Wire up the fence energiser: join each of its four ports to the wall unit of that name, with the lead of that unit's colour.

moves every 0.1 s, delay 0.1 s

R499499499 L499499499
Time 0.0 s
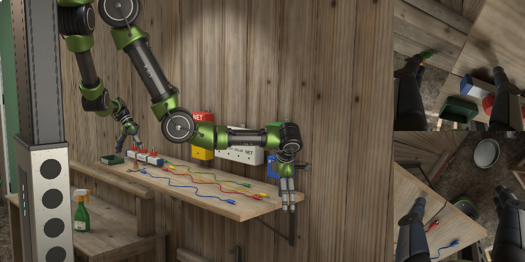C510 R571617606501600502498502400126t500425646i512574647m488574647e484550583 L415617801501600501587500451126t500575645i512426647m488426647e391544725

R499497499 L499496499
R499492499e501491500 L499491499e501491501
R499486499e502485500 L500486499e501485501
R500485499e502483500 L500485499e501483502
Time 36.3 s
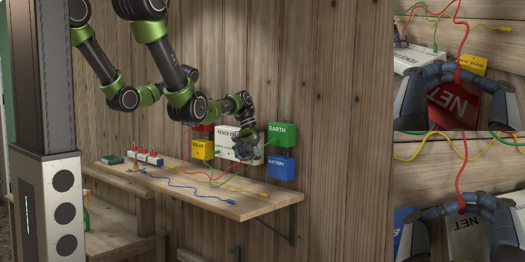C510 R546600674490596525435475572003t500492624i512512630m488514631e491538601 L496576731530591472442541570003t500508625i512490630m488486632e428538676

hold
R500499499t500513492i500485490m500483490 L500499500t500486490i500515491m500518488
R501498499t500504499i500493495m500491495 L500498501t500495497i500506496m500509493
R496491492501502501500t500492504i500504499m500501499 L492493501499498499500t500507503i500495500m500499498
R490484483502505501500t500488506i500507500m500505500 L482487501498494498500t500512505i500491501m500495499
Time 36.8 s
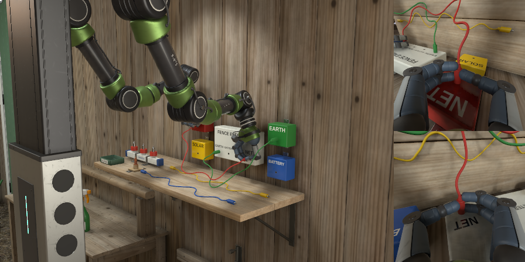C510 R546600674490596525435475572004t500492624i512512631m488514631e491538601 L496576731530591472442541570003t500508625i512490630m488486632e428538676

R483480472504512503500t500487505i500508500 L470487504497487496500t500513505i500491501m500495499
R477480465507519505500t500493502i500505501 L464492506496480495500t500508502i500494501m500496499
R474484461509525506500 L462500510497474494500t500502501m500498500
R473490461511528506500 L464507511497470494500i500500501
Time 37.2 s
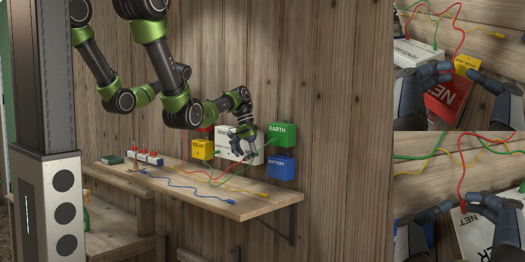C510 R541595667491595531445470578022t500479630i512519630m488518631e486543592 L488573733537589473435545561023t500521630i512481630m488481630e422541676

R476496463511530505500t500501500 L467514511499468495500t500499500i500501500
R481501465511531504500 L471518509499468496500m500501500
R488505466510532503500 L475523505501468498500
R496509467509533501500 L479526501501467500500
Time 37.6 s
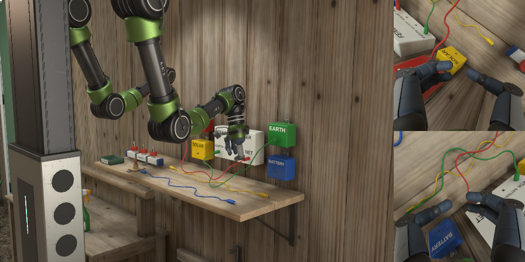C510 R533592654499589545476456587022t500480629i512519630m488519631e477550577 L477577737550586488421551533023t500520630i512481631m488480630e413545672

R506513468506533500500 L483531495502467502500
R515516471504533500500 L487534491501467503500
R526520473501533500500 L492538487501468503500
R534524476499532500500 L496541485501468504500
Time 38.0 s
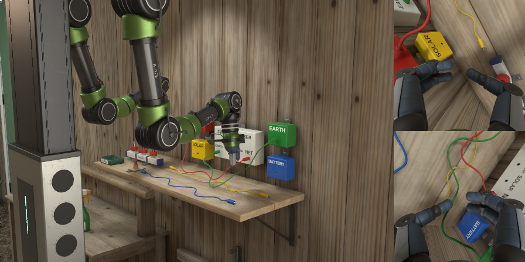C510 R534596644518585549511449585022t500480629i512519630m488519631e470553567 L470587737550586509414550500022t500520630i512481631m488481630e407549664

R538527479496532501500 L499543484500469505500
R538528483493531502500 L501544484499469506500
R534528487492529504500 L503541487499471506500
R529527490492526504500 L504538491498474506500
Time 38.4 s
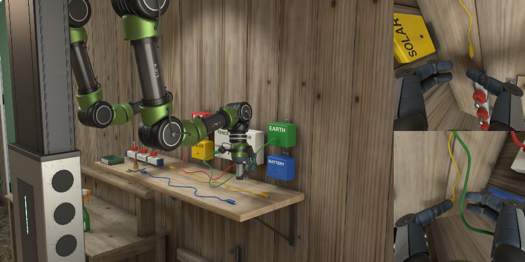C510 R547605636534587536543452576022t500480629i512519630m488519631e474552569 L469602732538589526417546468022t500520630i512481631m488481630e406551659

R521524495493521505500 L504531495498479506500
R515519498494517504500 L503524498497483505500
R508513500496512504500 L503516500497488503500
R504509500498508503500 L502510501498493502500
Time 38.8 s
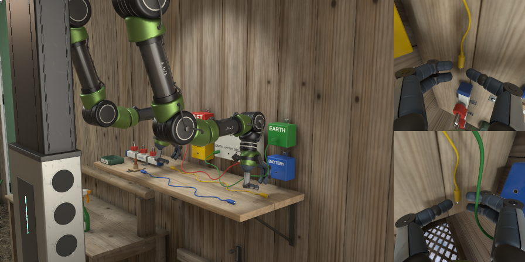C510 R555613633536591520564460566022t500480629i512519630m488519631e483549576 L471613730525591533425539447022t500520630i512481631m488481630e410550660

R501505500 L501504501499496501500
R500502500
R499500500500500500500 L500500499
hold
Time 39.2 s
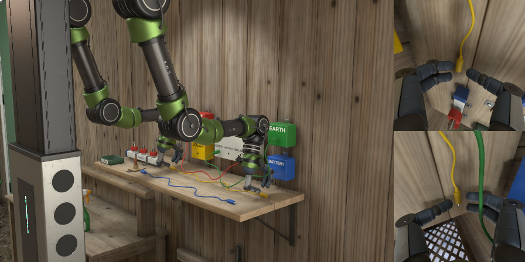C510 R557617633535593514571464561022t500480629i512519630m488519631e486548579 L471617731519593533429536439022t500520630i512481631m488481630e412549663

hold
hold
hold
hold
R501506501t500502499i500499499m500498499 L502505501499505499500t500498499i500501500m500501500
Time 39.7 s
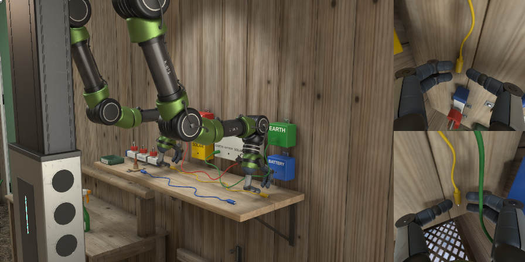C510 R557617633535593514571464561022t500480629i512519630m488519631e486548579 L471617731519593533430536439022t500520630i512481631m488481630e412549663

R502511502501500501500t500507496i500495497m500494497 L505510503499508499500t500493496i500505498m500505498
R502514503t500502499i500498499m500498499 L505513503498508499500t500497499i500502499m500502500
R502512502501499502500t500507496i500494498m500494498 L503512502498505500500t500493497i500506498m500506498
R501510501500499504500t500499501i500501501m500500501 L500511500496502501500t500500501i500501500m500501500
